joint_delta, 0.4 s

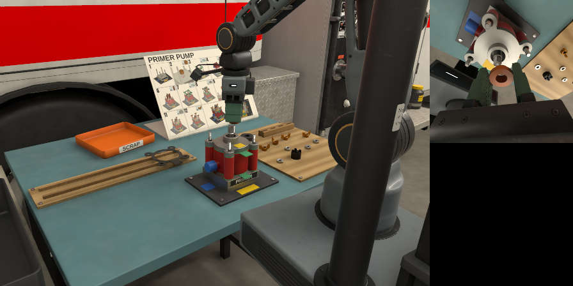R joints -12 3 123 -1 54 -40, 401 73 180, 1 -1 -100, 79 -61 1, 34. Torso joints 509. Base. Camera -316 539 466, 80 -46 -39, -49 -87 1

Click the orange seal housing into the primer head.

R485505493503502513466 B500500500
